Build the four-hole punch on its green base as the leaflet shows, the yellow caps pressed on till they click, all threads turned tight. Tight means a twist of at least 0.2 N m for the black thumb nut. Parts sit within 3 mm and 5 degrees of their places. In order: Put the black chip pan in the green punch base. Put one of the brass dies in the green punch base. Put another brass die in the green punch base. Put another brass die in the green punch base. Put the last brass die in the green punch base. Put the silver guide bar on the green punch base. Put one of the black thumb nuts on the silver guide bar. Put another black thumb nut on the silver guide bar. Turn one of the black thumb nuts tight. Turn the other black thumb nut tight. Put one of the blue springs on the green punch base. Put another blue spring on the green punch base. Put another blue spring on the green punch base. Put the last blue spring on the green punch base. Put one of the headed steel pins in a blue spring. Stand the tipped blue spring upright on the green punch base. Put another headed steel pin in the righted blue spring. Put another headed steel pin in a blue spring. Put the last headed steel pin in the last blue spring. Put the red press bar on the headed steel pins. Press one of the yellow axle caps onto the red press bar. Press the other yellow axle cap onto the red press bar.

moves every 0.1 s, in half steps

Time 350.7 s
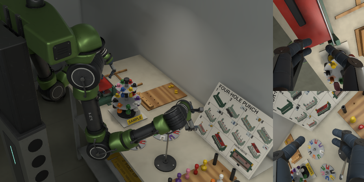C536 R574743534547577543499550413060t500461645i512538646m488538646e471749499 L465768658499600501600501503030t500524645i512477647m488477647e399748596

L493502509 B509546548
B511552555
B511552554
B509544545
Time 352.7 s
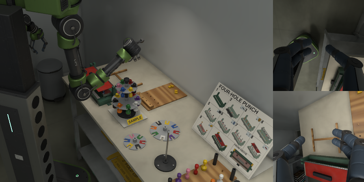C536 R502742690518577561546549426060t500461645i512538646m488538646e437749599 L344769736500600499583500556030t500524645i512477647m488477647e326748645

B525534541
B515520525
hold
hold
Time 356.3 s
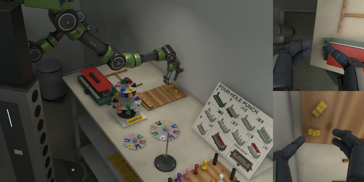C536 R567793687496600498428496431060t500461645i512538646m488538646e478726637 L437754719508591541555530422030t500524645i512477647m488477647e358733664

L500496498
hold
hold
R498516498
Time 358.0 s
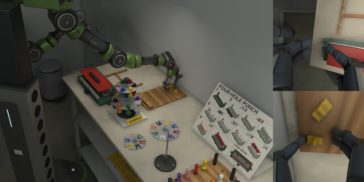C536 R567804687498600499428498431059t500462645i512538646m488538646e481723638 L437753719509591541555530422030t500524645i512477647m488477647e358733664

Rt500498501
Rt500503500i500496500m500496500
Rt500512500i500488500m500488500
R496500496t500512500
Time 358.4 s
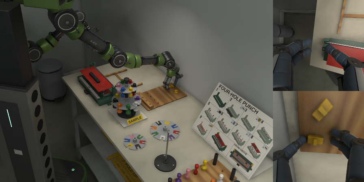C536 R567804687498600499428498431054t500463645i512534646m488534646e481723638 L437753719509591541555530422030t500524645i512477647m488477647e358733664

Rt500512500i500488500m500488500
Rt500512500i500490500m500490500
Rt500503499i500498500m500498500
Rt500507498i500496499m500496499
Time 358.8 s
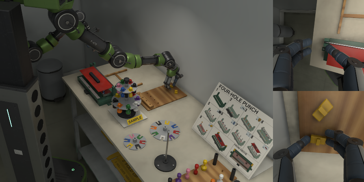C536 R567804687498600499428498431033t500473645i512523646m488523647e481723638 L438753719509591541555530422030t500524645i512477647m488477647e358733664

Rt500507498i500497499m500496499
hold
Rm500495499
Ri500498499m500494498
hold
Ri500499500
Rm500494499
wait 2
R496492498
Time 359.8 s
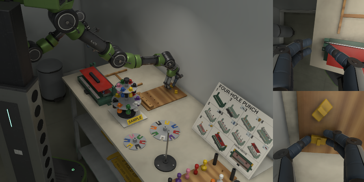C536 R567804687498600498428497431029t500475645i512519645m488523646e481723638 L438753719509591541555530422030t500524645i512477647m488477647e358733664

R496484496
R494468497
R492454495
R492460495i500499500m500492498
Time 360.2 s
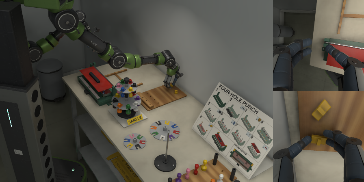C536 R567801687497600498428497431028t500476645i512519645m488523647e479725638 L438753719509591541555530422030t500524645i512477647m488477647e358733664

hold
hold
hold
R498496498
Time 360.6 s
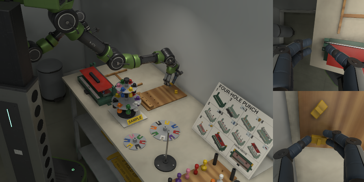C536 R566798687497600498428497431028t500476645i512518645m488523647e478726637 L438753719509591541555530422030t500524645i512477647m488477647e358733664

hold
R494494501 L500498500502502500500t500504500i500496500m500496500
R475484510502496504500 L511498507507516493500t500508500i500492500m500492500
R450472522505490510500 L524498518517534487500
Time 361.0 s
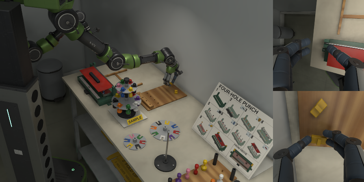C536 R565797687497600498429496430028t500476645i512518645m488523647e478726637 L439753720512590542552530420040t500529646i512473647m488473647e358733664

R423452537510484519500 L539498529528554478500
R402434547515478531500 L549500536538570471500
R390422554520474540500 L553500536543580466500i500499500
R386416556524468550500 L555498531547584462500
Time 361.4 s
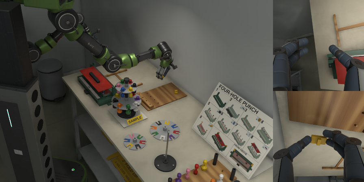C536 R550788695481598505438492422028t500476645i512518645m488523647e473729637 L447753726541577548527541413046t500532646i512470647m488469647e356734665

R384418556529464554500 L550496526551584462500
R384418556533460557500 L546492520553582459500
R382420554537458559500 L541490515555578459500
R380418552539456559500 L535488509557576459500
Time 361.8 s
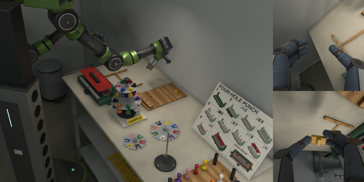C536 R532775704452587513458491410028t500476645i512518645m488523647e475728638 L456752729575552541501561421046t500532646i512469647m488469647e351736665

R378420551543456559500 L528486504559572457500
R376420549545456558500 L524484500561568457500
R376420547547458556500 L518484498563564456500
R376422547549462556500 L516484497567560458500
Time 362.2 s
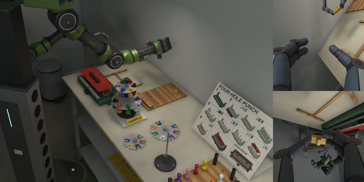C536 R512763712425564517481504402028t500476645i512518645m488523647e476726641 L460749729595522521493584446046t500532646i512469647m488469647e348737666

R375422545551464554500 L512484497569556458500
R376424547551468552500 L510484495573552458500
R376422547548472548500t500504500m500491497 L510484497574546455500
R378422549546476546500 L512482499577540457500
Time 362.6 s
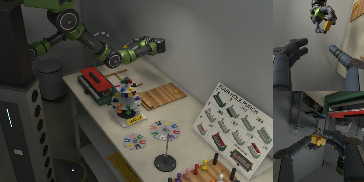C536 R493751720409538516494526404028t500475645i512518645m488523647e473727644 L463746728600495497504598482046t500532646i512469647m488469647e347736669

R391430543539480539500 L514480499571530460500
R413442534531486529500 L516478499559520467500
R444460521520492518500 L512482499540512478500
hold
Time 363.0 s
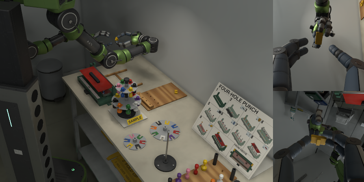C536 R481743725403522513496540408028t500475646i512518645m488522646e467729646 L465743728597482482519598509046t500532646i512469647m488469647e349734672

L502494498510502495500
hold
hold
hold
Rt500506498
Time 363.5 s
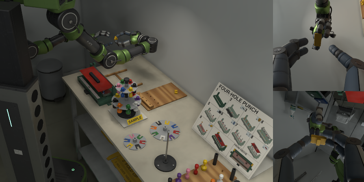C536 R479742725403519513496542409028t500475646i512518645m488522646e467730646 L466743728596481481522597513046t500532646i512469647m488469647e350734672

hold
hold
L496496496
hold
hold
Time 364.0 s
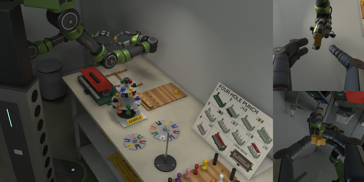C536 R479742725403519513496542409028t500475645i512518645m488523646e467730646 L466743728596481481521597513046t500532646i512469647m488469647e350734672

hold
hold
L510496497500502500500t500495500i500505500m500505500
L524492494500504500500
L536488493500506500500t500495500i500505500m500505500
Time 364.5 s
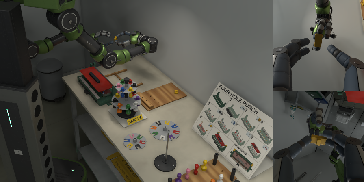C536 R479742725403520513496542409028t500475645i512518645m488523646e467730646 L467742728596481480522597513038t500528646i512473647m488473647e350733673

L539488491500506502500t500498500i500501500m500501500
L537490491500506502500t500492498i500506499m500506499
L529492491t500497500i500503500m500503500
L519494492t500493498i500506499m500506499
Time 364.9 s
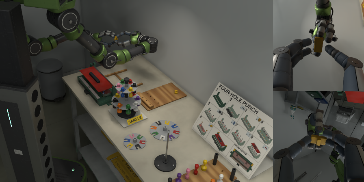C536 R479742725403519513496542409028t500475645i512518645m488523646e467730646 L473741727596482477521597512029t500523645i512477646m488477646e355729675

L511494493t500501501i500500501m500499500
L506496496i500499500m500499500
hold
hold
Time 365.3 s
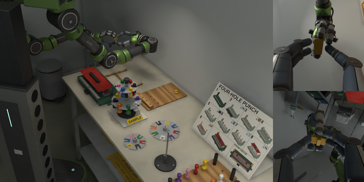C536 R479742725403520513496542409028t500475645i512518645m488523646e466730646 L475741726596482477521597512029t500523645i512477646m488477646e356728676

hold
Lt500501500
hold
Lt500496500i500504500m500503500
Lt500490500i500511500m500510500
Lt500497499i500502500m500502500
Lt500498500i500502500m500501500
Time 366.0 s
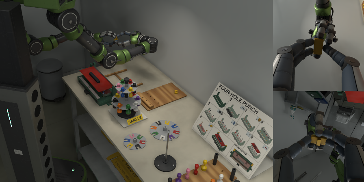C536 R479742725403520513496542409028t500476645i512518645m488523646e466730646 L475741726596482477521597512018t500518645i512483647m488482646e356728676

Lt500499500i500501500m500499500
Lt500495499i500504499m500503499
Lt500492498i500507499m500506499
Lt500501500i500501500m500504500
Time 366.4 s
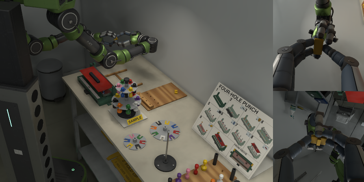C536 R479742725403519513496542409028t500476645i512518645m488523646e466730646 L475741726596482477521597512016t500516645i512483647m488483646e357728676

Lt500499500m500499500
Lt500497499i500504499m500501500
Lt500492498i500506498m500503499
Lt500492497i500507497m500505498
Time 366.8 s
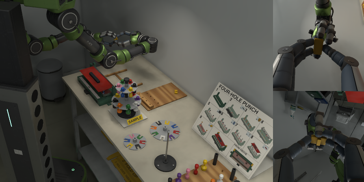C536 R479742725403519513496542409028t500476645i512518645m488523646e466730646 L475741726596482477521597512015t500515645i512483647m488483646e356728676

Lt500492497i500508497m500506498
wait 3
Rt500502500m500496499
Rt500501500m500499500
Rt500499500i500502500m500501500
Rt500497500i500503500m500503500
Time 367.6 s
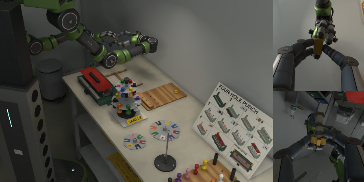C536 R479742725403519513496542409030t500474646i512518645m488524647e466730646 L475741726596482477521597512015t500515645i512484646m488483646e356728676

Rt500496500i500505500m500504500
Rt500492500i500511501m500507500
Rt500495500i500510501
Ri500508501
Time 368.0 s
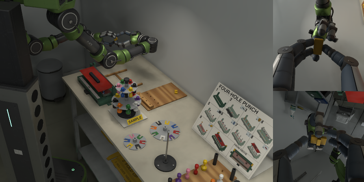C536 R479742725403519513496542409045t500468646i512528646m488531647e466730646 L475741726596482477521597512015t500515645i512484646m488483646e356728676

Rt500499500
Ri500503500
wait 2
R500498498
R502496498
R512494497
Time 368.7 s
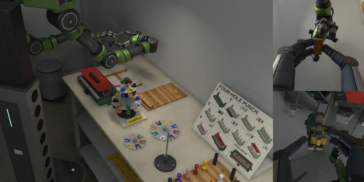C536 R479742725403519513496542409047t500467646i512532646m488532647e467730646 L475741726596482477521597512015t500515645i512484646m488483646e356728676

R524492496
R540490493
R551486492
R569498482494506495500
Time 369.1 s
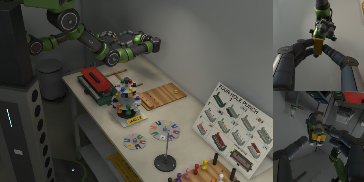C536 R485741725403519513496542409047t500467646i512532646m488532647e471726648 L475741726596482477521597512015t500515645i512484646m488483646e357728676

R586522473483516485500
R601548457470526474500
R614564446461534465500
R621572439456534458500
